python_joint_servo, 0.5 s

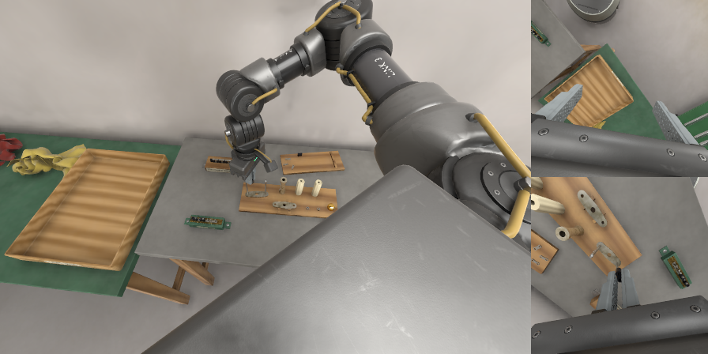R joints 95 32 -112 117 -71 -5 148, 447 -220 152, 0 -1 -100, -43 90 0, 8. L joints 143 38 -135 97 -78 37 137, 506 381 444, 0 0 -100, 0 100 0, 110. Torso joints 875. Head -35 55. Camera 110 -41 700, 47 -33 -82, -57 -82 0
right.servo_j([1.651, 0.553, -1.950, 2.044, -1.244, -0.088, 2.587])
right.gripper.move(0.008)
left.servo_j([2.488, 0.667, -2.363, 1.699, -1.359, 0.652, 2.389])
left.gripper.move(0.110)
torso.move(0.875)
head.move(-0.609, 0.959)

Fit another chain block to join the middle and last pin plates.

right.servo_j([1.566, 0.236, -1.945, 1.848, -1.212, -0.104, 2.484])
right.gripper.move(0.000)
left.servo_j([2.490, 0.666, -2.364, 1.696, -1.361, 0.655, 2.386])
torso.move(0.874)
